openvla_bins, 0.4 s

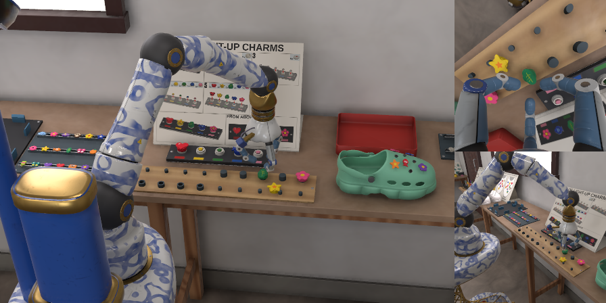R 96 30 2008, 3 81 58, -34 -54 77, 35, tips 0 -26 132, 22 13 132, -22 12 133. Base. Camera 1236, -4 -81 -58

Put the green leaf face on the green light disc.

129 131 127 128 128 128 62 128 128 128 128 128 128 128 128 128 128 128 128
